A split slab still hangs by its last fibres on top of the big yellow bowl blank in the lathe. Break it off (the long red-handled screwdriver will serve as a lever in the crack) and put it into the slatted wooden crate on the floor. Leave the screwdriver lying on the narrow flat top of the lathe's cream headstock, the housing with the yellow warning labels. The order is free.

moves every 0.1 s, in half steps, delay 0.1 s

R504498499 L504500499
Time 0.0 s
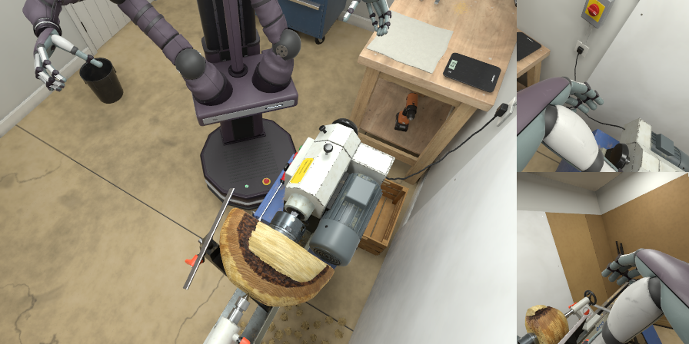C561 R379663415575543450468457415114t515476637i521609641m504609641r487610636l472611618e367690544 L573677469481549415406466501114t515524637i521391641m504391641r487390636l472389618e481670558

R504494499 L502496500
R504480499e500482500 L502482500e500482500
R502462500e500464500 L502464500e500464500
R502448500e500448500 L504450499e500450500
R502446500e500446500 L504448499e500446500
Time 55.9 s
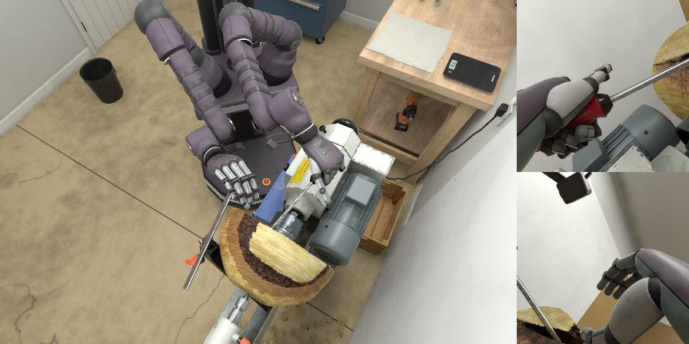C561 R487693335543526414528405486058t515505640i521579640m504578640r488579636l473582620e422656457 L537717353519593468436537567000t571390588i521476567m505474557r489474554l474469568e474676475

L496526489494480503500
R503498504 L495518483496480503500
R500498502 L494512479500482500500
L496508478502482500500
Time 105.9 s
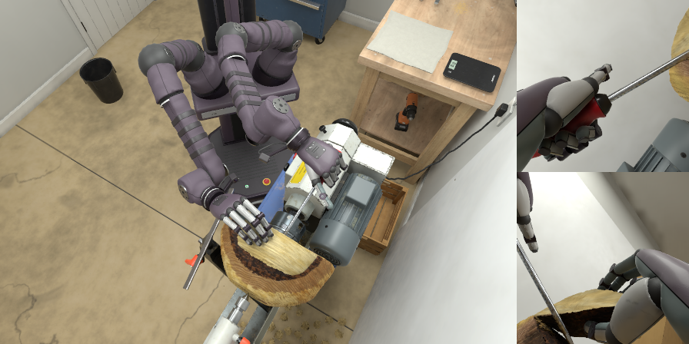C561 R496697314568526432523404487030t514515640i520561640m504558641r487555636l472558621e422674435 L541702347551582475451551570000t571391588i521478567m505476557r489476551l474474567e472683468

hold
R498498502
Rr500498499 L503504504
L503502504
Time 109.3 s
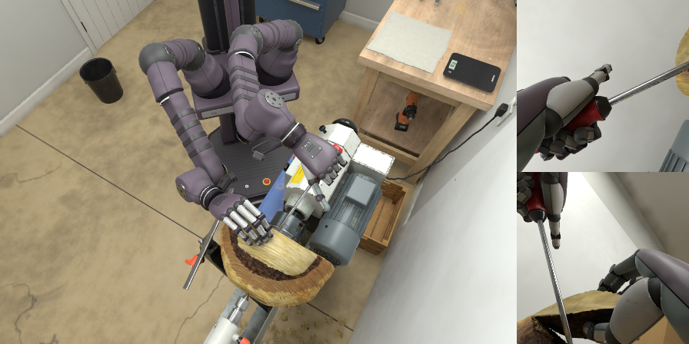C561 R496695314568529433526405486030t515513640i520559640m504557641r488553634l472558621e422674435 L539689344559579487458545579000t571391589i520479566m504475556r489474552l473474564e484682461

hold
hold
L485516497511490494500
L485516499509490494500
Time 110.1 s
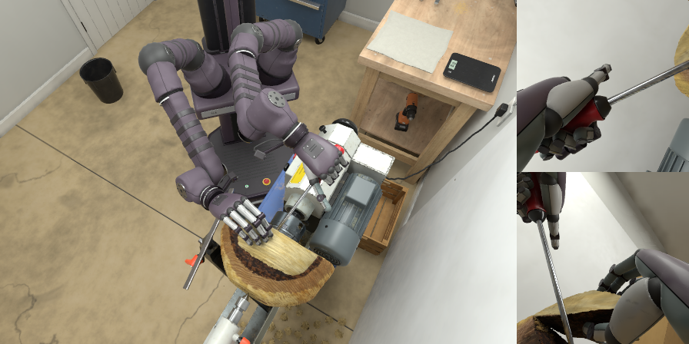C561 R496696314568529433526405486030t516512640i520559639m504556640r488552634l472558621e422674435 L540692344557581487457543579000t570390588i520479565m504475555r489474552l473474564e484681462

R499492506 L490516502503496495500
L490516502503496495500
L493514503501496496500
L493514505501496496500
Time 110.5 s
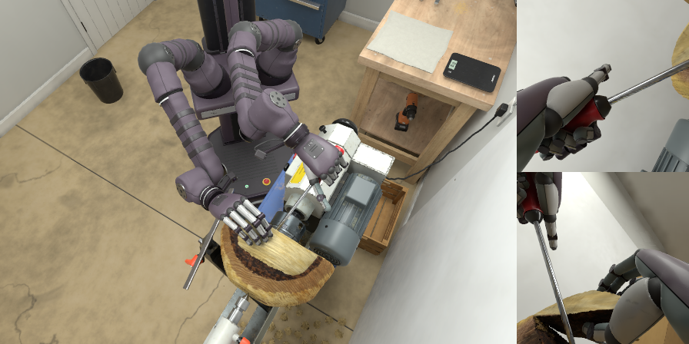C561 R496696314568529433526405486030t516512640i520559639m504556640r488552634l472558621e422674435 L540694344555582485456544578000t570389588i520478565m504475555r489474551l473474564e483680464

L495514507501498496500
R499492506 L497512507499500496500
L500510508499500496500
L504510509499500496500
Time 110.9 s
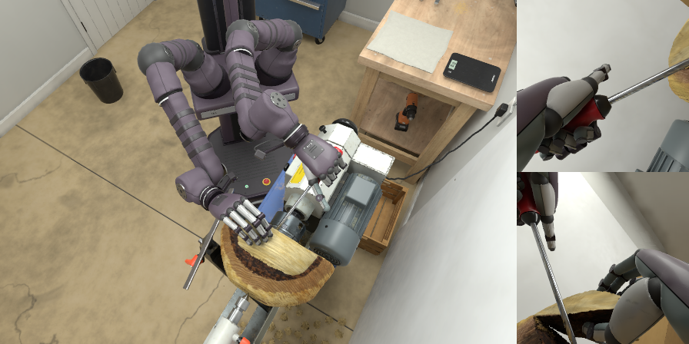C561 R496696314568529433526405486030t516512640i520559639m504556640r488552634l472558621e422674435 L539696344553583482455545578000t570389588i520478565m505475555r489474551l474474564e480680465

L504510509500500498500
L504510509500500498500
L504510509498500498500
L504510509498500500500
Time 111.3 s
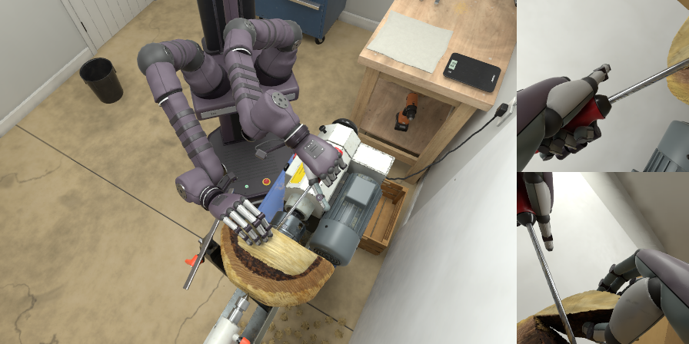C561 R496696314568529433526405486030t516512640i520559639m504556640r488552634l472558621e422674436 L539697345551584480455546577000t569389588i521478565m505475555r489474551l474474564e479680467

L504510509498500500500
L503510507498502500500
L503508507498502500500
L503508506
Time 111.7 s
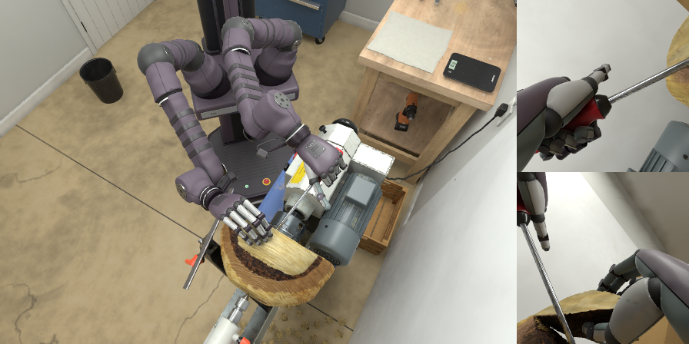C561 R496696314568529433526405486030t516512640i520559639m504556640r488552634l472558621e422674436 L540699345549584477454547575000t569389588i521478565m505475555r489474551l474474564e477679468

L501508506498500500500
R501492506 L501508506498500500500
L501510504498500500500
L501508504498500500500
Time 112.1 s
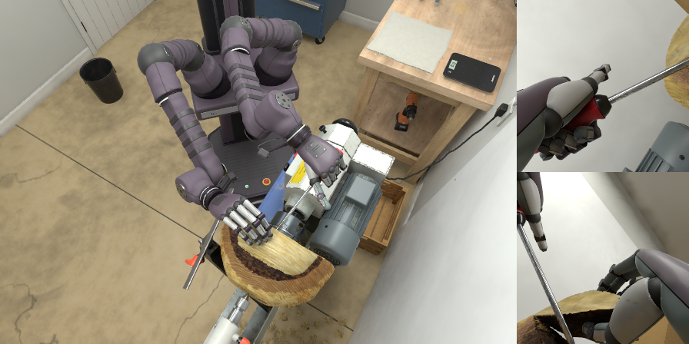C561 R496696314568529433526405486030t516512640i520559639m504556640r488552634l472558621e422674435 L540701346547584475453548574000t569389588i521478566m505475555r489474551l474474564e476680469

L501506504
L501502504
hold
hold
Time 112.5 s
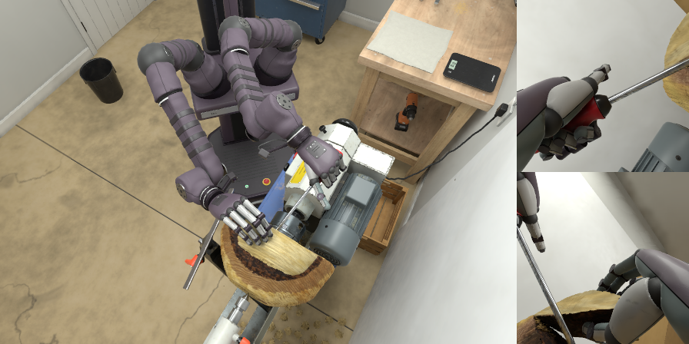C561 R496696314568529433526405486030t516512640i520559639m504556640r488552634l472558621e422674435 L539702345546585474453549574000t569389588i521478566m505475555r489474551l474474564e476680469

L501502504502500500500
L501506504500500500500
L501508504498500500500
L498510502498500500500
L498508502498500500500
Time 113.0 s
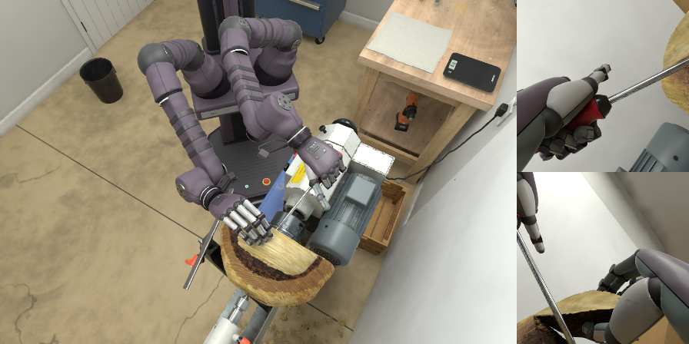C561 R496696314568529433526405486030t516512640i520559639m504556640r488552634l472558621e422674435 L539703345545585473452549573000t569389588i521478566m505475555r489474551l474474564e475680469

L498510502498500500500
L498510502498500500500
R501490506 L498510502498500502500
L498508500498500502500
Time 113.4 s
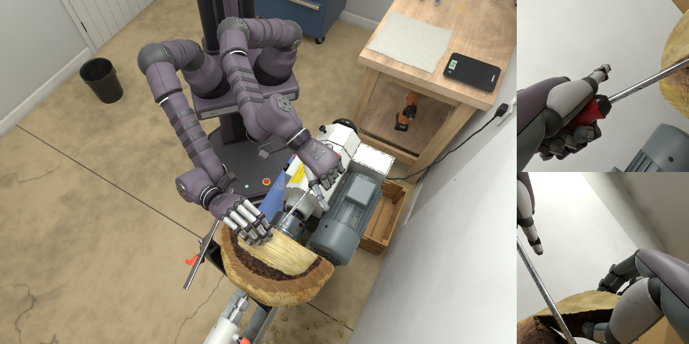C561 R496696314568529433526405486030t516512640i520559639m504556640r488552634l472558621e422674435 L538705345543585470451550572000t569389588i521478566m505475555r489474551l474474564e474681469

L498506500
L498506500500500500500
L500506500
L500506500500500500500
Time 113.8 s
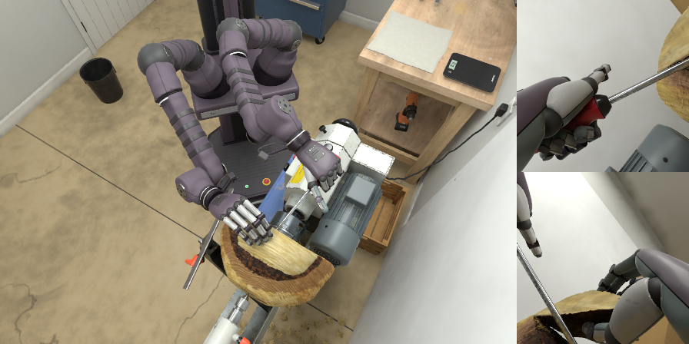C561 R496696314568529433526405486030t516512640i520559639m504556640r488552634l472558621e422674436 L538707344541586469450550571000t569389588i521478566m505475555r489474551l474474564e474681469

L498504500
L498504500500500498500
L498504500500500498500
L498504500
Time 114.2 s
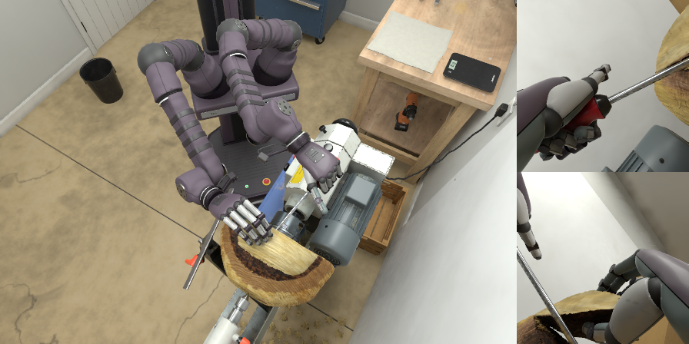C561 R496696314568529433526405486030t516512640i520559639m504556640r488552634l472558621e422674436 L537708343540586468450550570000t569389588i521478566m505475555r489474551l474474564e473682469

L498504500500498500500
L498504500
L498504498500500500500
L498504498
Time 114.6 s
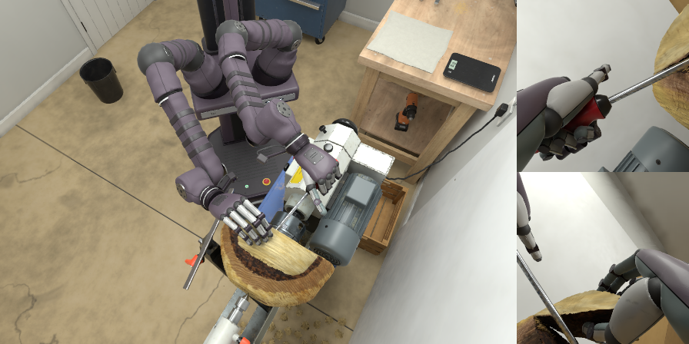C561 R496696314568529433526405486030t516512640i520559639m504556640r488552634l472558621e422674436 L537709343539586467449550570000t569389588i521478566m505475555r489474551l474474564e473683468

L498504498500500498500
L498504500
L498504500500500498500
L498504500
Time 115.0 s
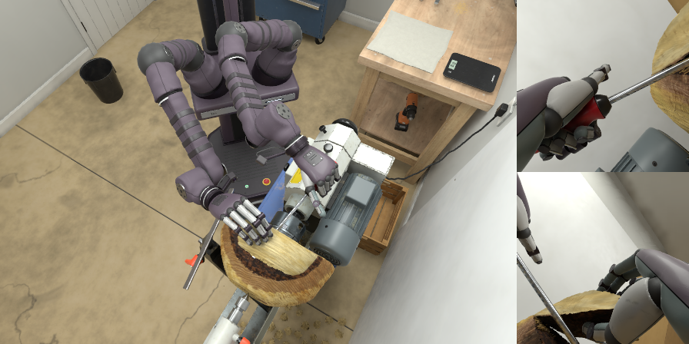C561 R496696314568529433526405486030t516512640i520559639m504556640r488552634l472558621e422674436 L536710342539585466449551569000t569389588i521478566m505475555r489474551l474474564e473684468

L498504500500500500500
hold
R499492506
hold
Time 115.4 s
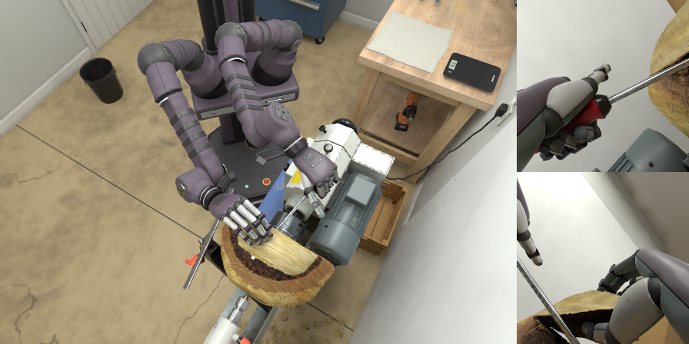C561 R496696314568529433526405486030t516512640i520559639m504556640r488552634l472558621e422674436 L535711341538586464448551569000t569389588i521478566m505475555r489474551l474474564e472684468

L501498504
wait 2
L501498504503498495500
L498498502
Rt502545486r500499500
L498498500
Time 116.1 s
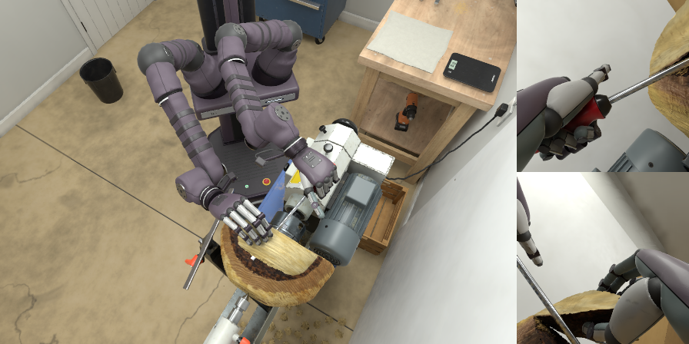C561 R496696314568529433526405486030t516512640i520559639m504556640r488552634l472558621e422674435 L535711341538585465448551568000t569389588i521478566m505475555r489474551l474474564e472685467

L498498500505500495500
L498498500
L498498500505498495500
L500498502505498495500
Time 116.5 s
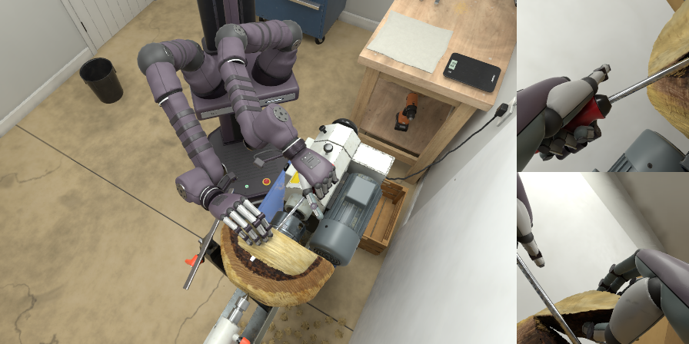C561 R496696314568529433526405486030t516512640i520559639m504556640r488552634l472558621e422674436 L534710340539585465448551569000t569389588i521478566m505475555r489474551l474474564e473685467

L500496502505498493500
L500496502
L500496500505500493500
L500498500
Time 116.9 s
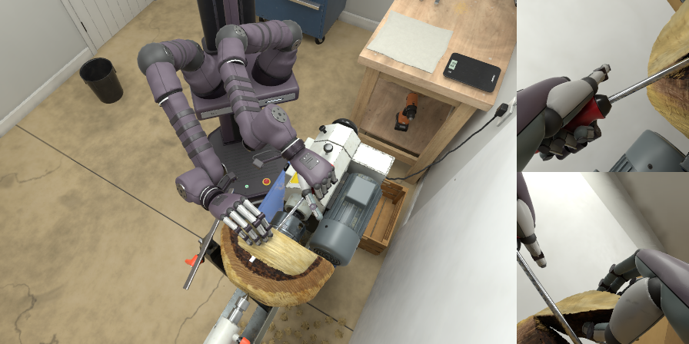C561 R496696314568529433526405486030t516512640i520559639m504556640r488552634l472558621e422674435 L534710340540585466449551569000t569389588i521478566m505475555r489474551l474474564e473686466

L500498500507498493500
L498496502
L498496502507498493500
L500496502
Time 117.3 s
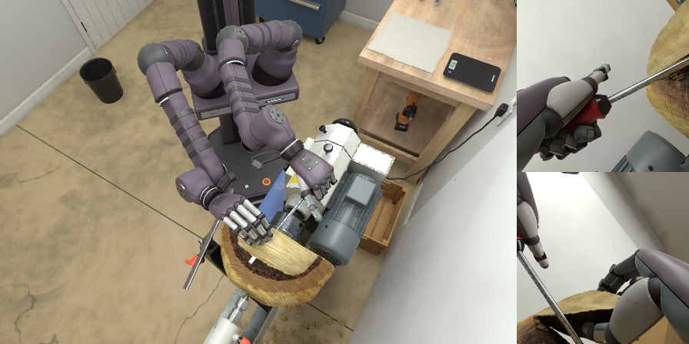C561 R496696314568529433526405486030t516512640i520559639m504556640r488552634l472558621e422674435 L533709339541585467449551569000t569389588i521478566m505475555r489474551l474474564e473686466

L500496502507500493500
L500496502507500493500
L500496502
L500496502507498493500
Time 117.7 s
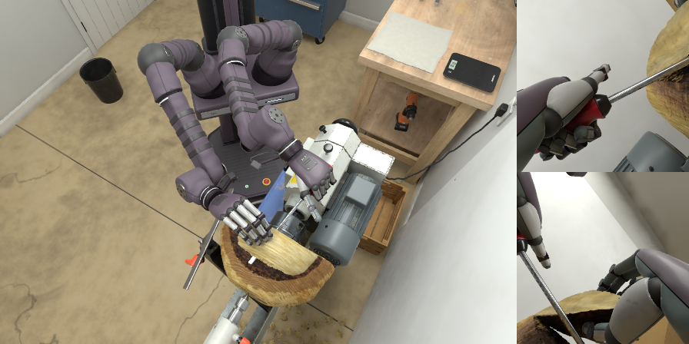C561 R496696314568529433526405486030t516512640i520559639m504556640r488552634l472558621e422674435 L533709339542585468449551570000t569389588i521478566m505475555r489474551l474474564e474686465

R501490506 L500496502
L500496502507500493500
L500496502507500493500
L498494500509500492500
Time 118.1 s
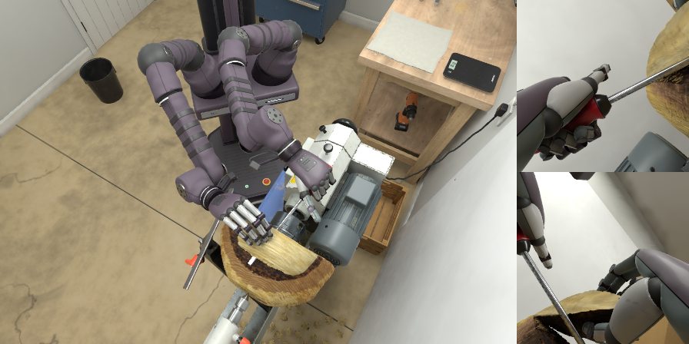C561 R496696314568529433526405486030t516512640i520559639m504556640r488552634l472558621e422674435 L533708338542585469450551570000t569389588i521478566m505475555r489474551l474474564e474686465

L498494500508498490500
L498492500
L496492499508498490500
L496492499
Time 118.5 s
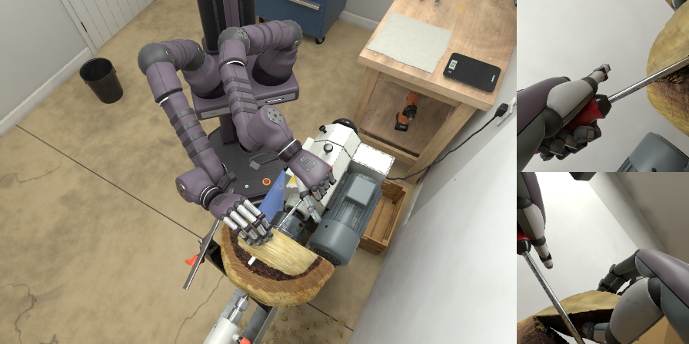C561 R496696314568529433526405486030t516512640i520559639m504556640r488552634l472558621e422674435 L533708338543585469451551570000t569389588i521478566m505475555r489474552l474474564e474686465

L494490499511498492500
L494490499
L493488497512498489500
L491488498
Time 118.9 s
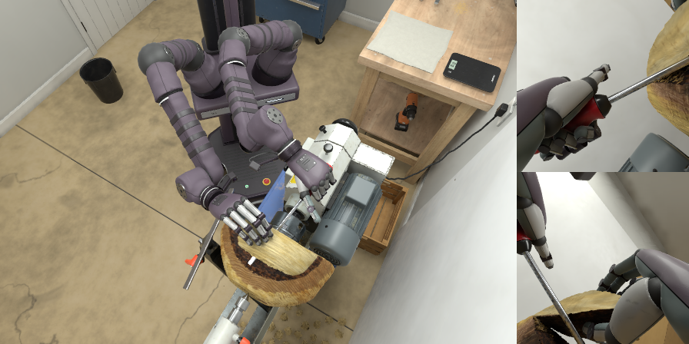C561 R496696314568529433526405486030t515512640i520559639m504556640r488552634l472558621e422674435 L533707338544584469451551571000t569389588i521478566m505475555r489474552l474474564e474686465

R499490506 L491488498
hold
hold
L491478494516498489500
L490466490521498484500
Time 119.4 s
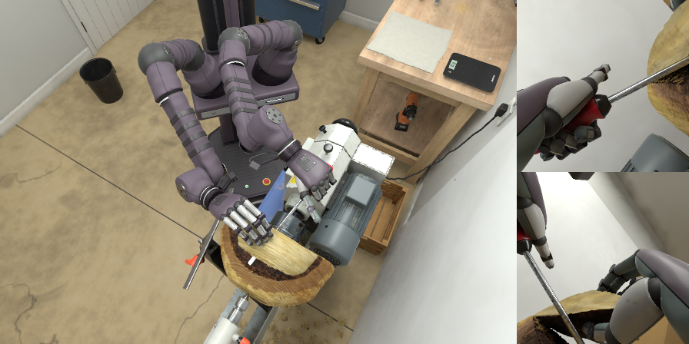C561 R496696314568529433526405485030t515512640i520559639m504556640r488552634l472558621e422674435 L533707338545584469452552571000t569389588i521478566m505475556r489474552l474474564e475686464

L489458484525500481500
R500492508 L486450480527500481500
Rr500497499 L481442477529500480500
R497496505500500500500 L497496505498500500500
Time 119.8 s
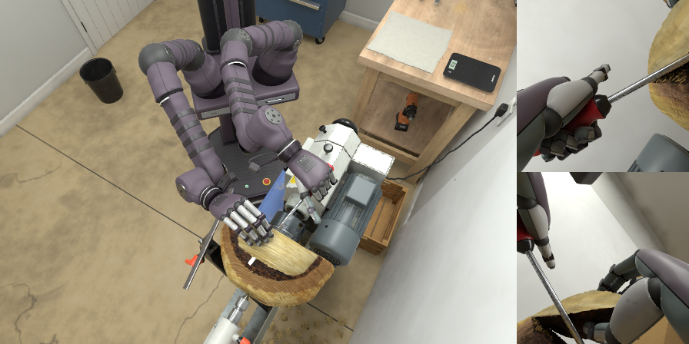C561 R496695313568529433526405485030t515513640i520559640m504557641r488553635l472558621e422674436 L534704337549583473453551572000t570390588i520479567m504476557r489476553l474475567e476688463

R497500505 L501508506504500501500t500501500
Lt496498500
R499498504 L520518496t494497499
Rr500499500 Ll500498496
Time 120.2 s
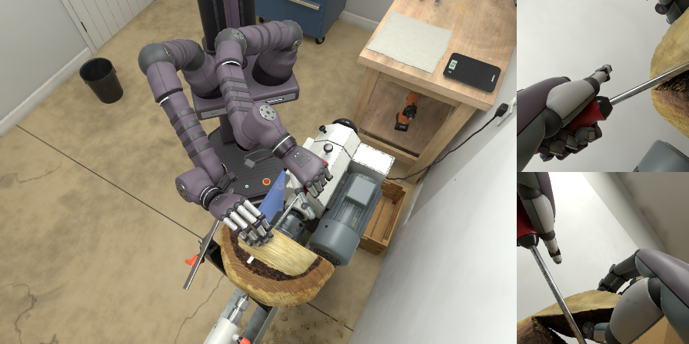C561 R496696313568529433526405485030t516513640i520559640m505556640r488552635l472558621e422674435 L532704338549580466456556570000t569389588i521478566m505475556r489474551l474474564e473687465

R494492503t501541489i499484494m500492497 L500496500t501501501
R493494503t500519497i500493498m500497499 L500502502509494502500t506503502
R493498503t500499500i500501500m500501500r500500499 L503510506503494504500
R491502504t500498500i500503500m500503500r500503500l500503500 L506518509499494506500
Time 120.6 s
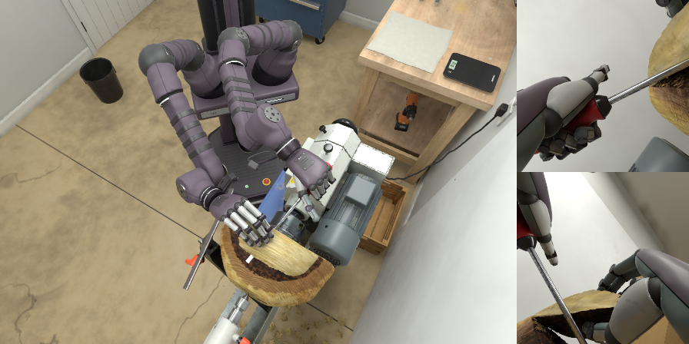C561 R496696313568529433526405486032t516511640i521559640m504556641r488552635l472558621e422674435 L533705338546583468455553571000t571390588i521478566m505475555r489474551l474475564e474686465

R493506505t500497499i500506500m500505500r500505500l500505500 L508522511498494509500
R499512504t499496499i500511501m500514500r500518501l500513500 L510522510495494507500l500498496
R501512504t499500499 L511516506497496505500
R501510504t499504500r500512501l500510500 L513512504498498502500
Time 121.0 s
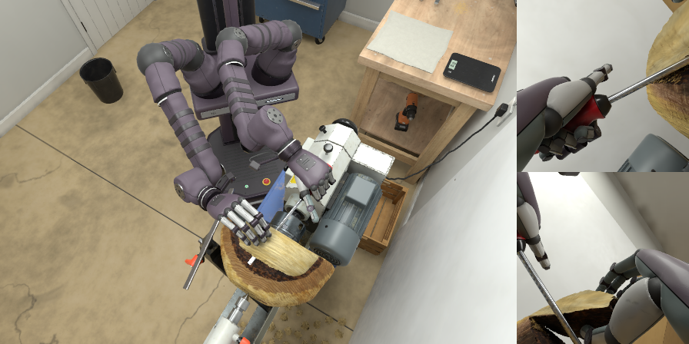C561 R495696314568528433526404486046t516506639i520568640m504567640r488564635l472568621e421674435 L533709339543584466451553569000t572390589i521478566m505475555r489474551l474475563e472688465

R501508504t499506500 L513510502498498502500
R500504500500500500500 L511508502
R497502496t500502500i501501500r500501500
R492498491498500498500
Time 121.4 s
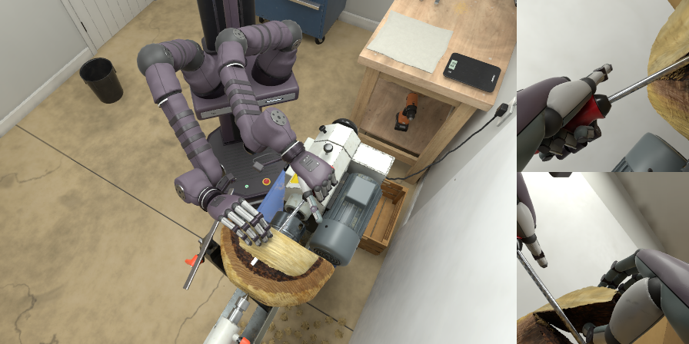C561 R495698314568529433526405485044t515511639i520570641m504571640r488571636l472574621e421675435 L535711338541584464449553567000t572390589i521478566m505475555r489474551l474475563e472688465

R492498489
R491496487498498498500
R492498489498498498500
R495498493
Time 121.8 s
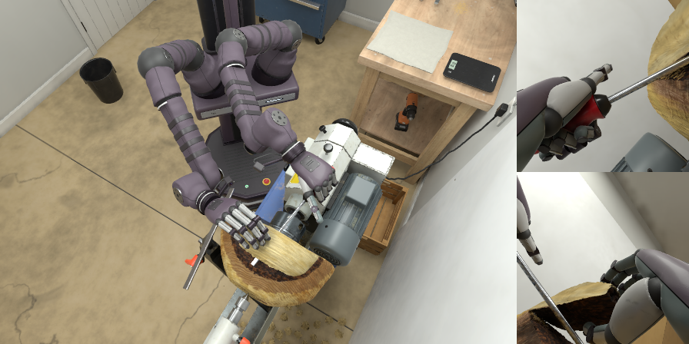C561 R493698311569527433525404487044t515512639i521571641m504571640r488572636l472574621e421677433 L535711338541584464449553567000t572390589i521478566m505475555r489474551l474475563e472688465

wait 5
R502496502
hold
hold
hold
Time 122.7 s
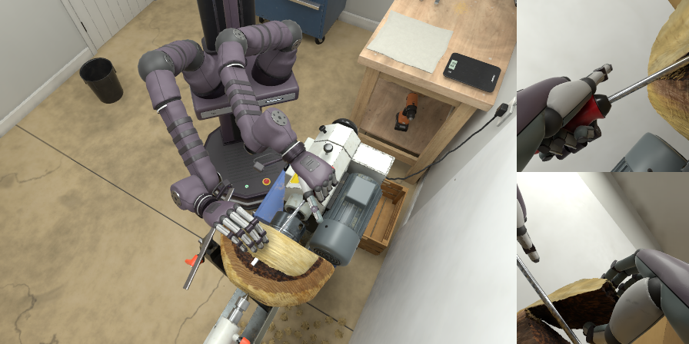C561 R492698310569527433525404487044t515512639i521571641m504571640r488572636l472574621e421678432 L535711338541584464449553567000t572390589i521478566m505475555r489474551l474475563e472688465

Rt500505500i500495500m500495500r500495500l500495500 L501494504504498497500
L496488503505498495500
Rt500505500i500495500m500495500r500495500l500495500 L494484503507498493500
Rt500504500i500495500m500495500r500495500l500495500 L494482503509498492500
Rt500504500i500495500m500495500r500495500l500495500 L494482501508500490500
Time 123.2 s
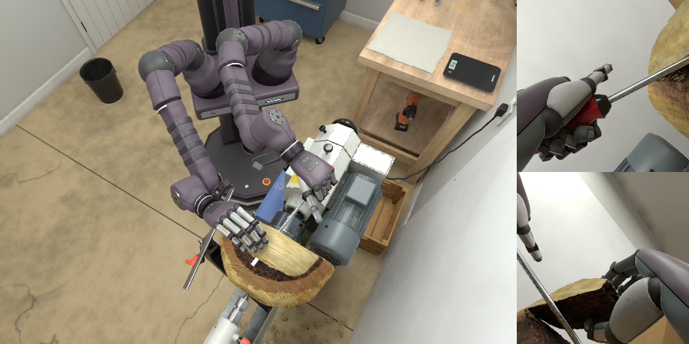C561 R492698310569527433525404487033t515517640i521565641m504565640r488566636l472568621e421678432 L534709338543584466450553568000t571390589i521478566m505475555r489474551l474475563e473687465

Rt500499500i500495500m500495500r500495500l500494500 L498480498510500490500
Ri499500500m500495500r500495500l500494500 L497480496510500490500
Rm500495500r500495500l500494500 L495478495512500489500
Ri500500499m500495500r500495500l500494500 L495478495510496490500
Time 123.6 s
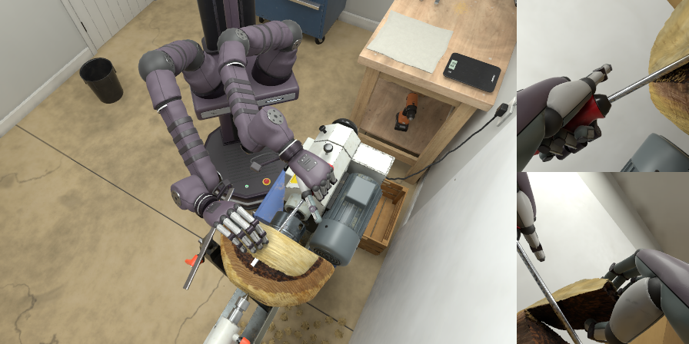C561 R493697310569527433525404487031t515516640i521565641m504559641r488559636l472560621e421678432 L534707338545583468452553570000t571390588i521478566m505475555r489475552l474475563e474688464

Rt501515498i500490497m500497498l500498500 L495480497508492490500
R500500502t502530493i499482494m500493496
Rt503539487i498476491m500489494
Rt503534489i498477492m500490495
